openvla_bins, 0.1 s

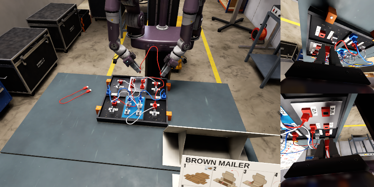R -14 -158 1145, 61 60 52, -3 -64 77, 17. L 147 -129 1138, -49 71 51, 12 63 -77, 17. Base. Camera 837, 0 -72 -69

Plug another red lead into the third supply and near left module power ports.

131 137 135 131 133 130 0 122 133 138 132 129 143 0 128 128 128
